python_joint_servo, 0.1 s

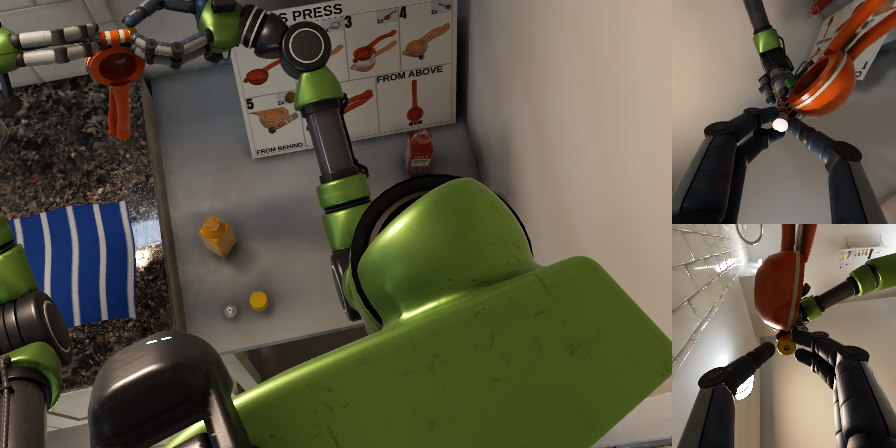R joints 21 12 99 91 -51 -156, 633 -200 488, 29 92 27, -95 31 -4, 20, tips 0 -18 145, 12 18 146, -12 19 147. L joints -14 45 76 42 -89 -109, 654 -138 506, -31 -92 -23, 72 -7 -69, 3, tips 0 11 144, 12 -13 146, -12 -5 146. Torso joints 819. Base. Camera 8 -57 1347, 26 -20 -94, -61 -79 0
right.servo_j([0.370, 0.206, 1.722, 1.591, -0.882, -2.727])
right.gripper.move(0.020)
right.move_thumb(0.000, -0.018, 0.145)
right.move_index(0.012, 0.018, 0.146)
right.move_middle(-0.012, 0.019, 0.147)
left.servo_j([-0.245, 0.788, 1.327, 0.737, -1.545, -1.894])
left.gripper.move(0.003)
left.move_thumb(0.000, 0.011, 0.144)
left.move_index(0.012, -0.013, 0.146)
left.move_middle(-0.012, -0.005, 0.146)
torso.move(0.819)
base.move(0.000, 0.000, 0.000)

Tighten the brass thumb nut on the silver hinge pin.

right.servo_j([0.370, 0.206, 1.722, 1.589, -0.883, -2.725])
right.gripper.move(0.021)
right.move_thumb(0.000, -0.019, 0.145)
left.servo_j([-0.245, 0.789, 1.327, 0.738, -1.545, -1.894])
left.gripper.move(0.000)
left.move_thumb(0.000, -0.007, 0.136)
left.move_index(0.012, 0.009, 0.135)
left.move_middle(-0.012, 0.000, 0.144)
